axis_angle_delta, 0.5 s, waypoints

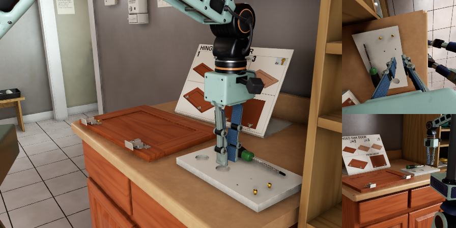R 575 -51 86, -1 -1 -100, -89 -45 2, 22. Base. Camera 319 -657 378, 20 93 -29, 98 -22 -3

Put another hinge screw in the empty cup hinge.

position: 3.4 -6.1 -3.1; rotation: -0.68 -0.74 -0.01 0.4; gripper: 2.3
base: -0.1 0.0 0.0
